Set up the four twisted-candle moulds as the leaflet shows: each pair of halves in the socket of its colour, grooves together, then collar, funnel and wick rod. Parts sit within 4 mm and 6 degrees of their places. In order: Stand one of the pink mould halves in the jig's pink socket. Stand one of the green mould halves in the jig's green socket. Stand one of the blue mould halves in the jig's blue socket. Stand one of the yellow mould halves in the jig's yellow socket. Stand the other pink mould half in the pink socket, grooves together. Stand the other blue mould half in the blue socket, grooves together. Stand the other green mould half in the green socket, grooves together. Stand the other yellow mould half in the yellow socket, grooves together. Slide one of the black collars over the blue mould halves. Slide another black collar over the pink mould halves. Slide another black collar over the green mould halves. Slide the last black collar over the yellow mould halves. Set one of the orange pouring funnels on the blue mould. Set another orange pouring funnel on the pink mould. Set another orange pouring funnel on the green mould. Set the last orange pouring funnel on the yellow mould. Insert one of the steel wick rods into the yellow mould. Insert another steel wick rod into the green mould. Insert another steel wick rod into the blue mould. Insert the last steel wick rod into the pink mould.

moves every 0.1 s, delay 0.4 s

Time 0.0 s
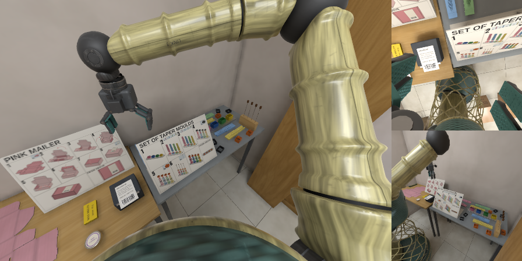C542 R449577337500600500599500515112e568500346

hold
B500500496
B500500485
B500500471
B500500458
R502499500 B500500447
B500500438
R501500500 B500500431
B500500428
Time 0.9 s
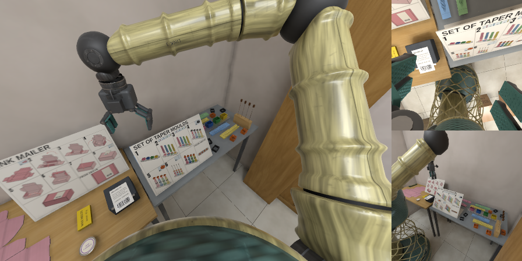C542 R449577337501600500599499515112e566500346

B500500428
B500500431
B500500437
B500500445
B500500456
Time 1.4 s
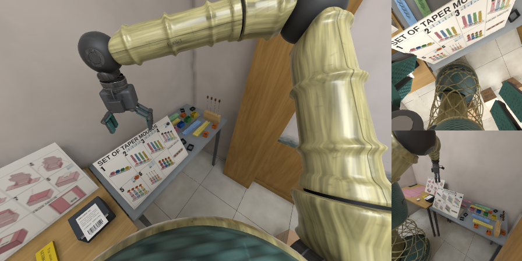C542 R450577337500600500599500515112e564500347

B500500469
R498500499 B500500484
R497500499 B504500496
B516500500
B531500501
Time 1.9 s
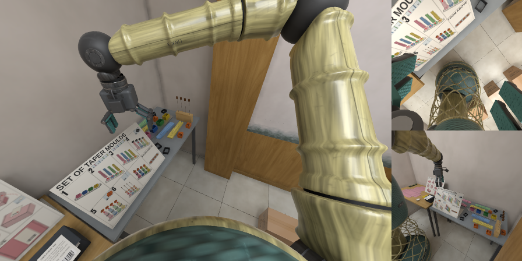C542 R450577337500600500599500515112e566500346

B543500501
B548500501
B547500501
B540500501
B527500500
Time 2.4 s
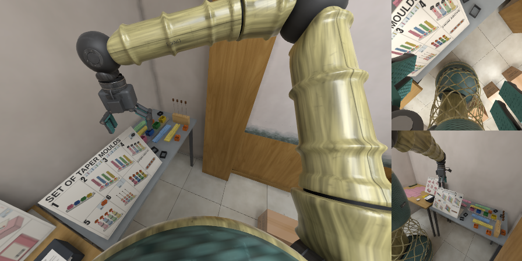C542 R449576337500600500599500515112e568500344

B512500501
B503500507
B500500518
B499500531
R498502502 B499500542
